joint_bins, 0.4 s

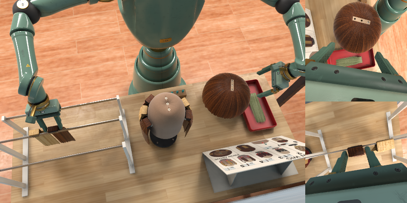R joints 114 76 -120 82 -104 66 -13, 520 -545 287, 38 0 -93, 1 -100 1, 48. L joints 74 59 -74 72 144 -108 -67, 479 364 236, -18 -46 -87, -93 38 0, 110. Torso joints 358. Base. Camera 920 -231 1205, -42 9 -90, 20 98 0

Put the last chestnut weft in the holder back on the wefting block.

128 128 128 127 128 129 127 63 128 128 128 128 128 128 128 255 128 128 128 128
